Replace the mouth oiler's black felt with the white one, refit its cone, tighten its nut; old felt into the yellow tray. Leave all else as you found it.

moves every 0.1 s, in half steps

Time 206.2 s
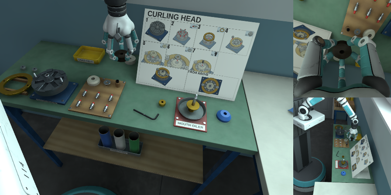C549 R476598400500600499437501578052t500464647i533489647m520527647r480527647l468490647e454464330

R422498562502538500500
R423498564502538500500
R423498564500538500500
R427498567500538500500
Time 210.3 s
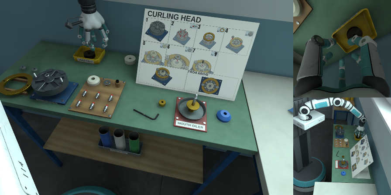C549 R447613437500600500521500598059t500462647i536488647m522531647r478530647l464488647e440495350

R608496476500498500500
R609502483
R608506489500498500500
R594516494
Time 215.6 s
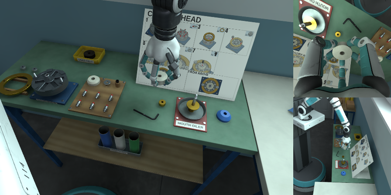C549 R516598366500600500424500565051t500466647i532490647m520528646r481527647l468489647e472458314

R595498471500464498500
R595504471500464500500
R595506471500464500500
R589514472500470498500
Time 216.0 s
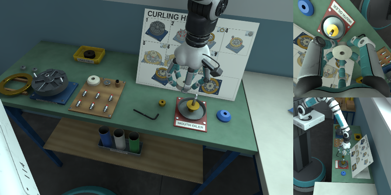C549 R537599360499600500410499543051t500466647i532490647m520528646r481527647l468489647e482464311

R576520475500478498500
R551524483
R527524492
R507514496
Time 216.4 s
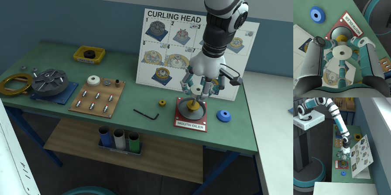C549 R547604357500600500407499537051t500466647i532490647m520528646r481527647l468489647e490470311

R500504498
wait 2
R499498498
hold
R499502498500504500500
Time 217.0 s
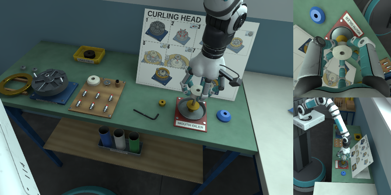C549 R547605357500600500407500537051t500466647i532490647m520528646r481527647l468489647e490471311

R500508498500512500500
R500514498500518500500
R500514498500520500500
R499514498500522500500
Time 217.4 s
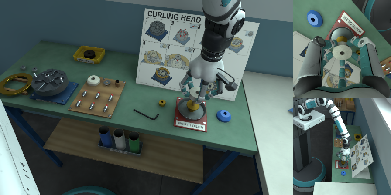C549 R547608357500600500413500549051t500466647i532490647m520528646r481527647l468489647e491473312

R499514498500522500500
R499512498500520500500
R500506498500520500500
R500502498500522500500
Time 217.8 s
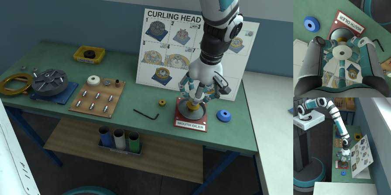C549 R547611357500600500422500562051t500466647i532490647m520528646r481527647l468489647e492474313

R501500496500522500500
R499500496500520500500
R497500495500520500500
R497500495500520500500
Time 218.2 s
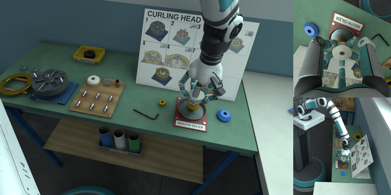C549 R547611357500600500431500572051t500467647i532490647m520528646r481527647l468489647e492474313

R497500497500520500500
R496500499500520500500
R498502500500522500500
R499504498500522500500
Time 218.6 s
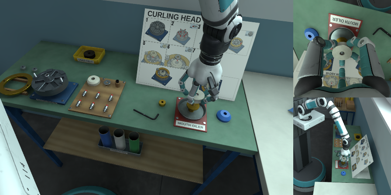C549 R547611357500600500445500583051t500466647i532490647m520528646r481526647l468489647e492474313

R499510498500520500500
R499514498500520500500
R499518498500522500500
R499518498500522500500
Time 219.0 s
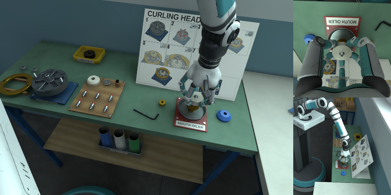C549 R547615357500600500459500591051t500466647i532490647m520528646r480526647l468489647e492476314

R499518498500520500500
R499518498500520500500
R499518498500520500500
R499518498500520500500
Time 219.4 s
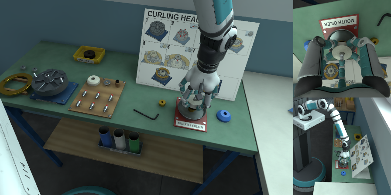C549 R547619357500600500473501596051t500466647i532490647m520528646r480526647l467489647e494479315

R499516498500520500500
R499510498500516500500
hold
hold
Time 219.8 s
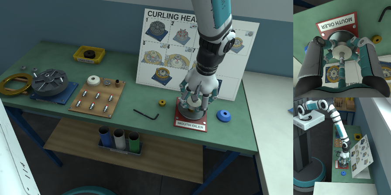C549 R547620357500600499482501598051t500466647i532490647m520528646r480526647l467489647e494481315

Rt500501500i499500500r502499500
R499500498500498500500r501500500l501500500
Rt500499500i501500500m500501500r499500500l499500500
R499498498500496500500m501501500r499500500
Rt500499500i501500500m501501500r499501500l499500500
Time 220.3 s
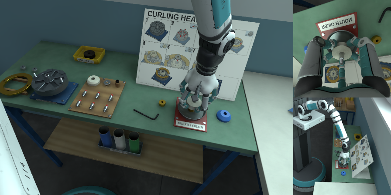C549 R547621357500600499480501598053t500466647i532490647m520529646r479527647l466489647e494481315

R500494498502498500500t500498500i502499500m501501500l499500500
R500480498t500497500i504499500m502503500r499503500l497499500
R500460498500498500500t500494500i506498500m504505500r496506499l495498500
R499434498500488500500m503504500r497505499
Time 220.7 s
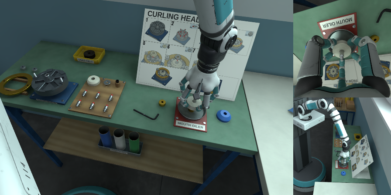C549 R547617357500600500479500598060t500462647i536488647m522531646r478530647l464488647e493478314

R505418497500478500500m502502501
R533424489500472500500
R565442485500468500500
R589470480500464500500
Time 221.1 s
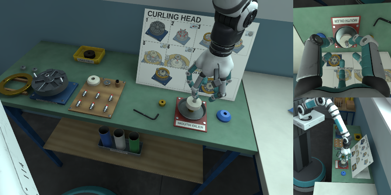C549 R554601356500600500460500592066t500459647i539487647m524534647r476533647l461487647e492472310

R598496478500464500500
R591526479500464500500
R576550481500466500500
R551572485500468500500
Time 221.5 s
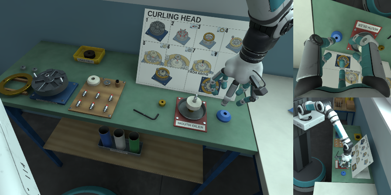C549 R573606352499600500437500578066t500459647i539487647m524533647r476533647l461487647e502485308

R529580490500470498500
R511568496500476498500
R502546499500484498500
R498522500500492498500
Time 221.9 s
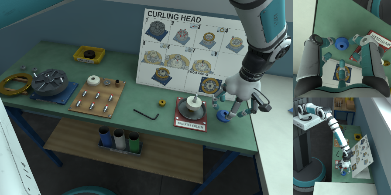C549 R577621351500600500424500565066t500459647i539487647m524533647r476533647l461487647e507497309

hold
R499498498
hold
R499500498
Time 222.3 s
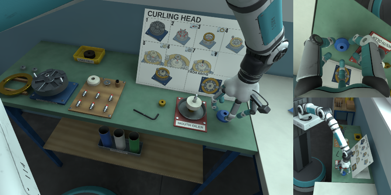C549 R577621351500600500423500564066t500459647i539487647m524533647r476533647l461487647e507497309

R499512498
R499524498
R500528498
R500526498
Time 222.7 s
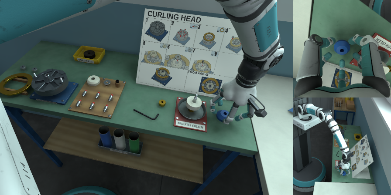C549 R577627351500600499423500564066t500459647i539487647m524533647r476533647l461487647e507501310

R499526498
R499522498
R499514498
hold
